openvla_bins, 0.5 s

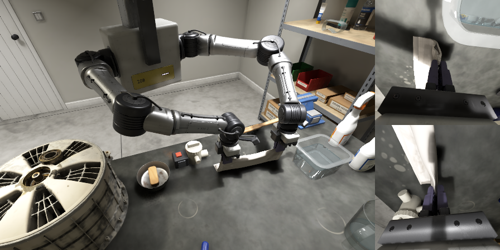R 158 138 745, 5 78 62, 23 59 -77, 5. L 388 95 782, 5 78 62, 23 60 -77, 4. Base. Camera 1468, -5 -78 -63

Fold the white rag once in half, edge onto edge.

112 55 145 128 128 128 1 112 55 145 128 128 128 0 128 128 128
